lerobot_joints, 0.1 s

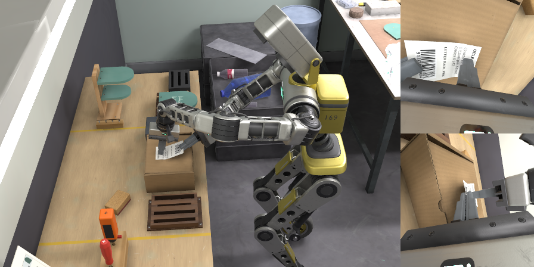R joints 46 6 -66 106 -2 -64 148, 487 138 121, 78 53 -34, 37 5 93, 0. L joints 110 24 -118 76 103 -69 -35, 573 148 107, 21 3 -98, 97 12 21, 0. Torso joints 355. Base. Camera 278 1446 1277, 8 -77 -64, -100 -7 -4
{"right_j1.pos": 45.8, "right_j2.pos": 5.9, "right_j3.pos": -66.0, "right_j4.pos": 106.0, "right_j5.pos": -1.7, "right_j6.pos": -63.6, "right_j7.pos": 148.0, "right_grip.pos": 0, "left_j1.pos": 109.6, "left_j2.pos": 23.9, "left_j3.pos": -118.3, "left_j4.pos": 75.7, "left_j5.pos": 102.6, "left_j6.pos": -68.6, "left_j7.pos": -35.2, "left_grip.pos": 0, "t1.pos": 354.8, "forward.pos": 0.0, "left.pos": 0.0, "turn_left.pos": 0.0}

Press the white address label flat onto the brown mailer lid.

{"right_j1.pos": 45.5, "right_j2.pos": 6.1, "right_j3.pos": -66.0, "right_j4.pos": 105.5, "right_j5.pos": -1.9, "right_j6.pos": -62.8, "right_j7.pos": 148.1, "right_grip.pos": 13, "left_j1.pos": 109.0, "left_j2.pos": 23.9, "left_j3.pos": -118.4, "left_j4.pos": 75.6, "left_j5.pos": 102.4, "left_j6.pos": -68.2, "left_j7.pos": -35.3, "left_grip.pos": 0, "t1.pos": 354.5, "forward.pos": 0.1, "left.pos": -0.1, "turn_left.pos": 0.0}
